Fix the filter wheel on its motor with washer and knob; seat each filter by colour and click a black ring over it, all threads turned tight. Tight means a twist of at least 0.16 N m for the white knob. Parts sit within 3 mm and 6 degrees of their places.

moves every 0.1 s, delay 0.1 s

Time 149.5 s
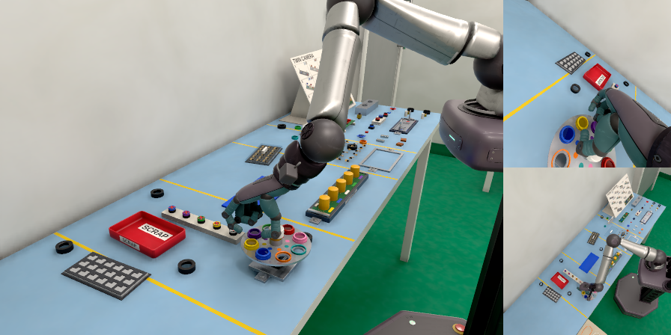C524 R499609414493599488407498538024t515519606i516572608m506543574r490541566l478539557e553507480

R512464534500502500500t501502501
R519472554501503499500
R525482568501504499500l500500501e530469547
R528491576501505499500e533474549
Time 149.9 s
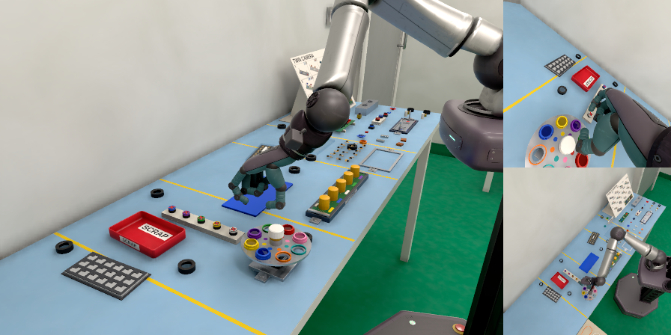C524 R503599426493599488408498540022t517521606i516572608m506543574r490541566l479539559e559497488

R530497578501505499500e535477548
R531499579502505499500e539478546
R533499578502505500500e542479542
R534499578502505500500e545480540
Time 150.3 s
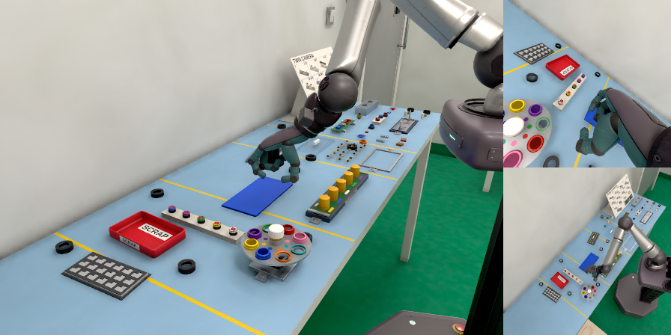C524 R513597452494599490411499545021t517521607i516572608m506543574r490541566l479539560e570489504

R535500577502505499500e547481536
R536500576502505499500e550482534
R536500576502505499500e552483530
R537499575501505499500e555484527
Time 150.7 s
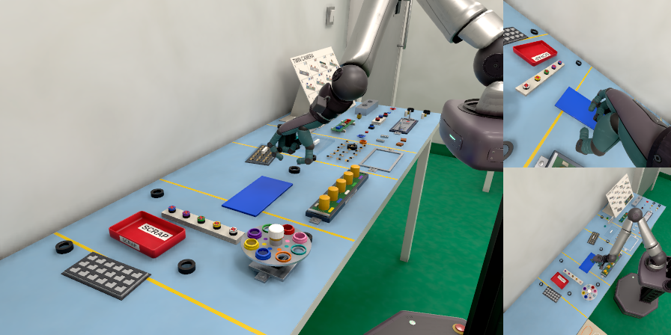C524 R524597477493600493413498550021t517521607i516572608m506543574r490541566l479539560e586482516

R538499575501505499500e556485523
R539500574502505499500e557486519
R541500574502505499500e557488516
R541500573502505500500e557490512
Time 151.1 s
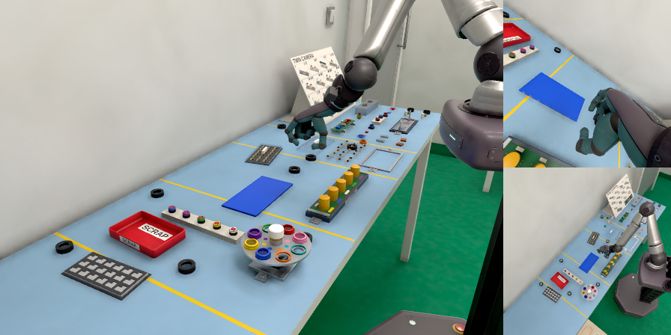C524 R537597502494600495416498555021t517521607i516572608m506543574r490541566l479539560e605477525

R542499573502505500500e557492510
R543499572502505500500e555494507
R544499571502505499500e553496504
R545500570501505499500
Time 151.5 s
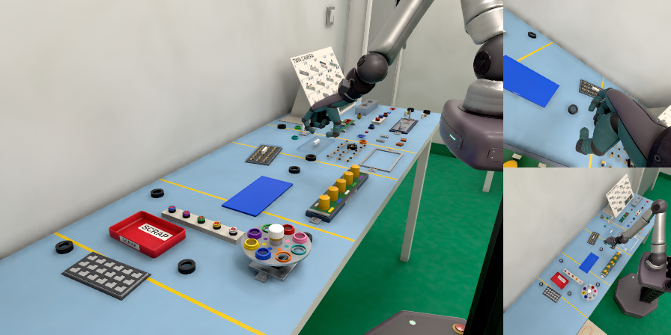C524 R551597526494600497419497559021t517521607i516572608m506543574r490541566l479539560e624474528

R546500570502505499500
R547500570502505499500
R548499569502505499500
R548499568501505499500
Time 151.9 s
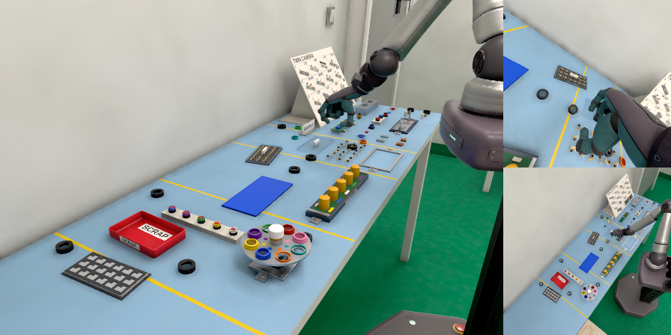C524 R566597549495600499423497564021t517521607i516572608m506543574r490541566l479539560e639474528

R549499568501505499500
R549500567502505499500
R550503566502505499500
R551507565502505499500
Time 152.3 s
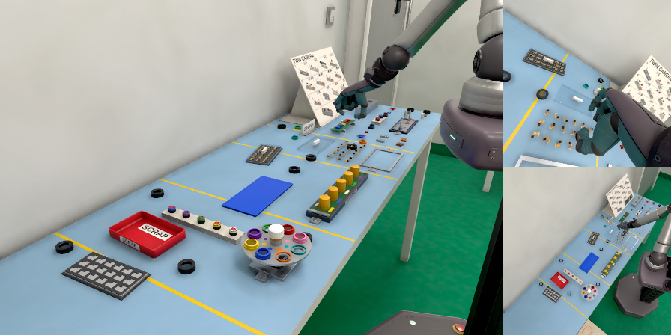C524 R582597571496600500426497568021t517521607i516572608m506543574r490541566l479539560e651475528

R548519560502505499500
R541535551
R531549536501503499500
R519554522
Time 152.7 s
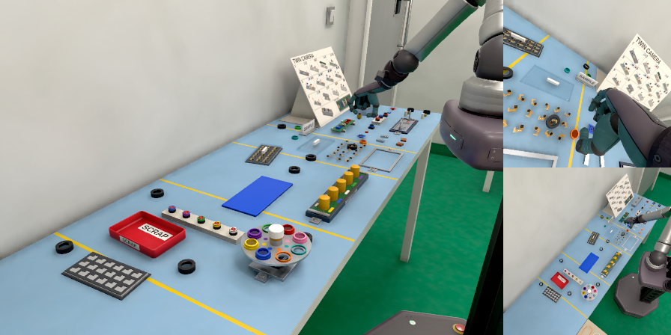C524 R598605591497600502430497571021t517521607i516572608m506543574r490541566l479539560e660484532

R509547510
R503535503
R501522500
hold
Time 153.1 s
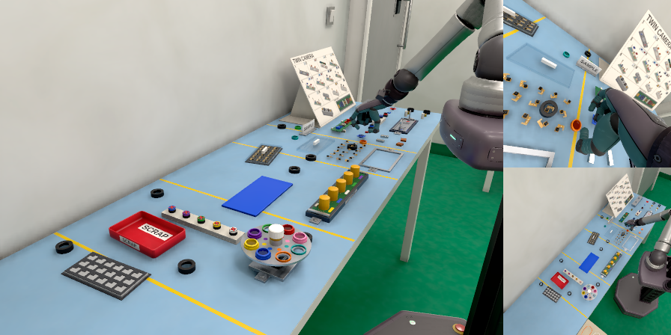C524 R601620595498600502431497572021t517521607i516572608m506543574r490541566l479539560e665499540

hold
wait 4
R499499498
hold
hold
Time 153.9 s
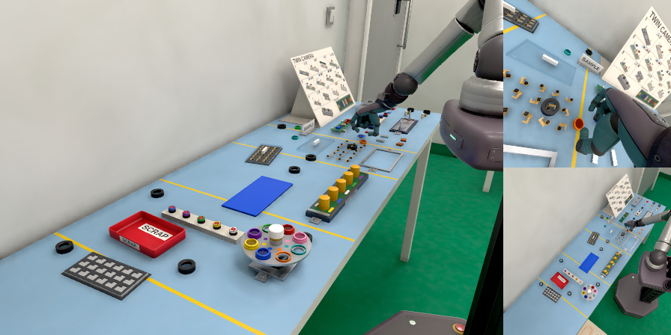C524 R601622595498600502431497572021t517521607i516572608m506543574r490541566l479539560e665501541

hold
hold
R500509498
R501518498
R501523498
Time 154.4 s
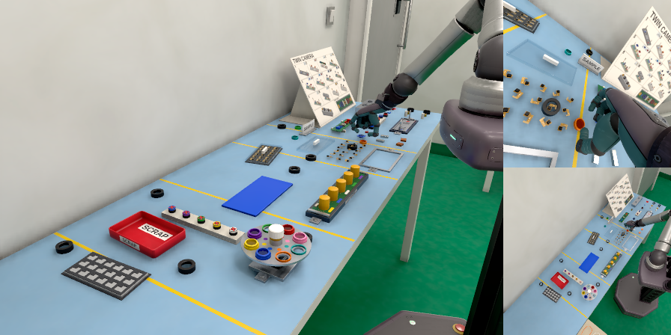C524 R601623594498600502431497572021t517521607i516572608m506543574r490541566l479539560e665502541

R501520499
R501512498
hold
R500501499
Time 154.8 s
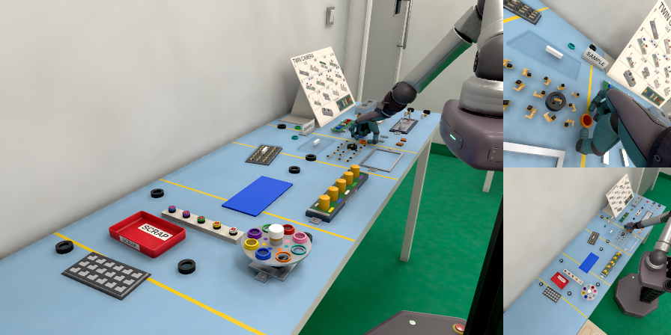C524 R602629594498600502431497572021t517521607i516572608m506543574r490541566l479539560e667508543

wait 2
Rt501505500i501495500
hold
Ri501495500
Ri500495500
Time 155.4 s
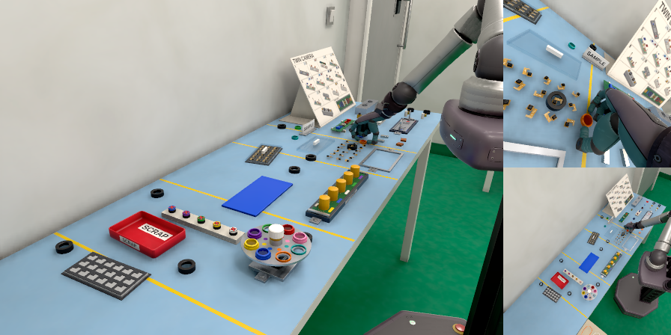C524 R602629594498600502431497572016t517525607i517569608m506543574r490541566l479539560e667508543

Rt500501500i500495500
Rt500502500i501495500
Rt500503500i501494500
Rt500500499i500498499
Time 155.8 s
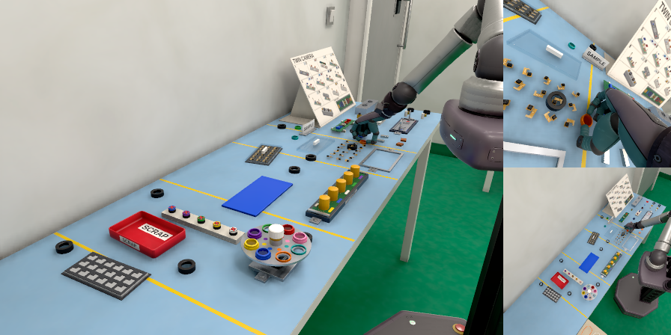C524 R602629594498600502431497572012t517527607i518564608m506543574r490541566l479539560e667508543

Rt500503498i500496497m500500498r500500497l500500498
Rt500505497m500500497l501500497
R500496499t500506498i501495498m500500497r500500497
R500490499i501494498m500500497r500500497l501501497
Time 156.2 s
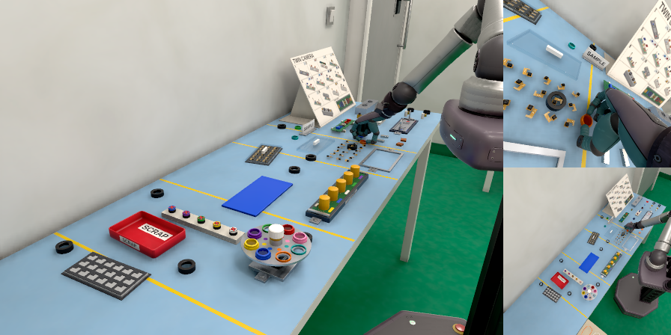C524 R602629594498600502431497572011t518527607i518564608m507543572r490540564l479539558e667508543

R500481499t500504498m500500497r500500497
R500472499m500500497r500500497l500500498
R499461498m500500497r500500497l500500498
R498452496500499500500
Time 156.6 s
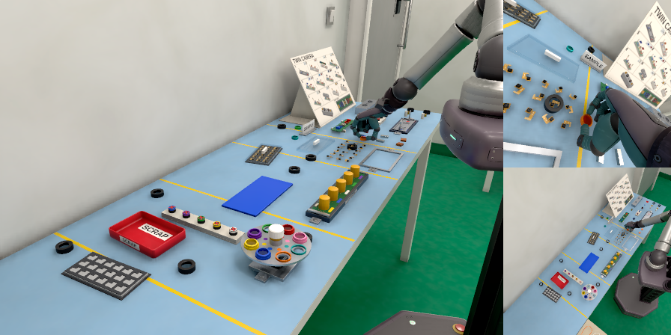C524 R602624594498600502431497572011t517528607i518564608m507543568r490540561l479540555e666504542

R494444487500495500500m500500497r500501497l500501498
R488440473500488500500
R481447456500481500500
R475462440500474500500m500501498r500501498l500501499e507471474
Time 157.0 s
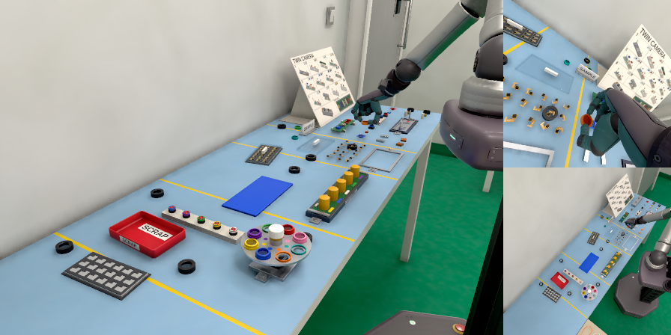C524 R600607591498600503427496569011t518528607i518564608m507543565r490541558l479540552e664489534

R470479430499470500500
R467491425499468501500
R466497423499467501500m500501499r499501499l500501499
R465499422500467501500
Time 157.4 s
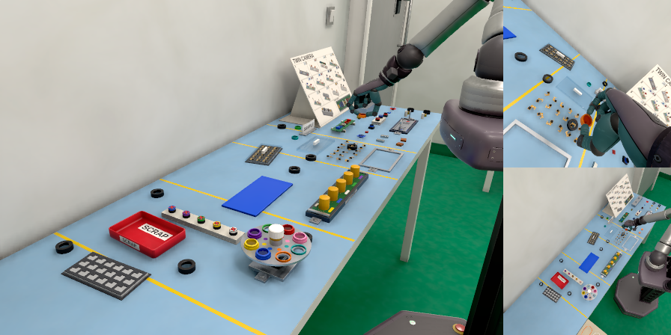C524 R591597570497600502410497543011t518528607i518564608m507544563r490542556l478541551e666481527

R465500422500467500500
R466500423500467500500
R466500423500467500500
R466499423499467500500
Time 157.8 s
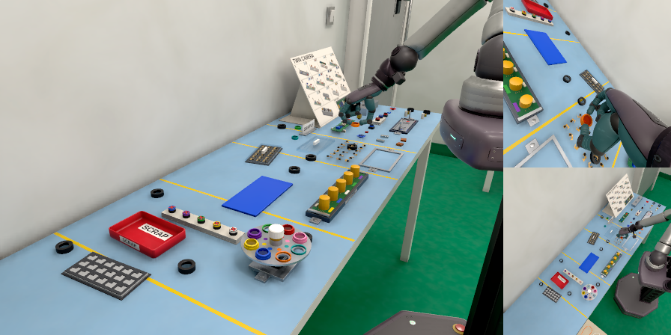C524 R579597545497600501400497507012t518528607i518564608m507545563r490543556l478542551e664481528

R466499423499467500500
R466499422499467500500
R466500422500467500500
R466500423500467500500
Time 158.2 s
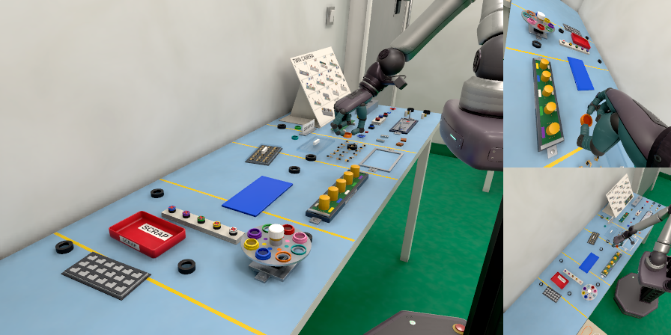C524 R567597520497600499405497469012t518528607i518564608m507545563r490543556l478542551e653481533

R466500423500467500500e433502506
R466499423499467501500e429503501
R466499423499467501500e426505496
R467499423499467501500e424508491
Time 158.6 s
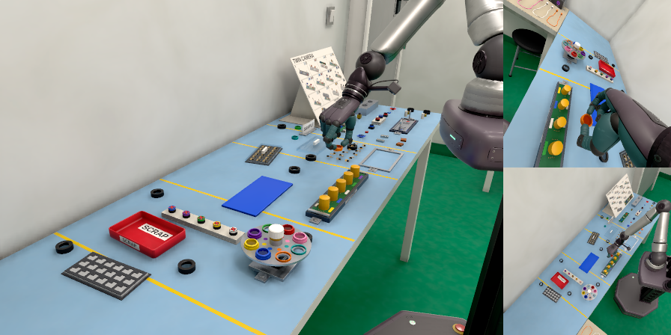C524 R555597495498600498423497436012t518528607i518564608m507545563r490543556l478542551e631482535

R467500423500468500500e423510485
R467500422500469500500e423511478
R467500422500476500500
R467499422500485501500
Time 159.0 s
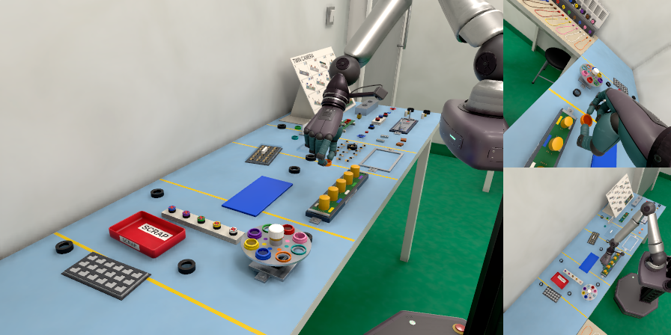C524 R543598470499600497452497412012t518528607i518564608m507545563r490543556l478542551e606484531

R467499422
R467499422
R467499423
R467499423
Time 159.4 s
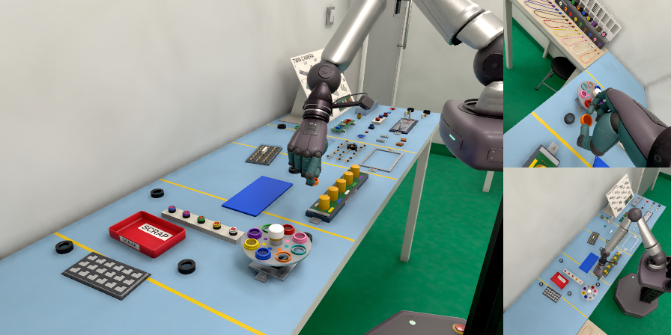C524 R531598444499600497464497407012t518528607i518564608m507545563r490543556l478542551e584485517

R468500424
R469503424
R472510433
R477519446
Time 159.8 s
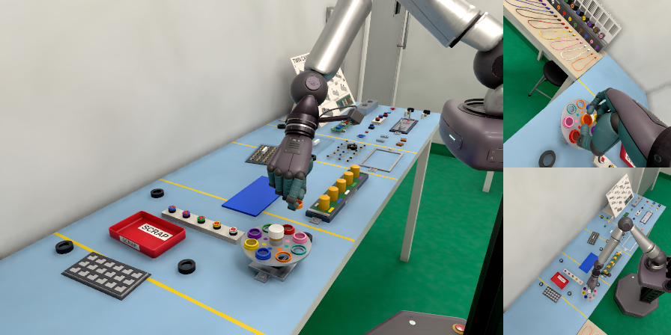C524 R520598419499600497464497407012t518528607i518564608m507545563r490543556l478542551e569487497

R485526465
R493530482
R498529494
R501525499
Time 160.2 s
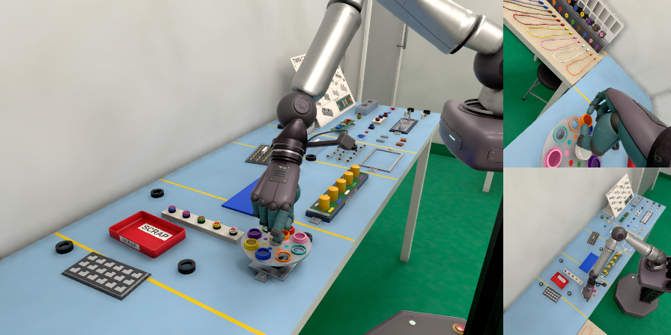C524 R513606404499600497464497407012t518528607i518564608m507545563r490543556l478542551e560494484

R501518501
hold
R501503501
hold
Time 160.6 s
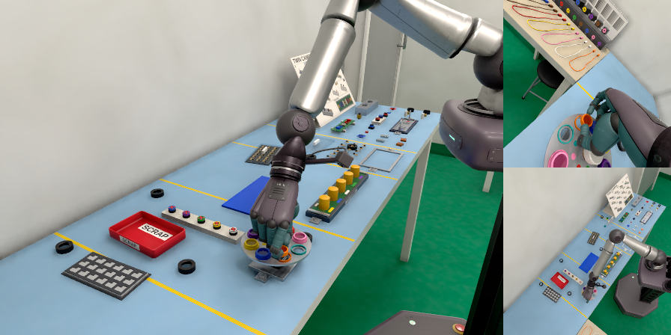C524 R513613404498600497464497407012t518528607i518564608m507545563r490543556l478542551e557499484

hold
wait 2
R502499502
hold
hold
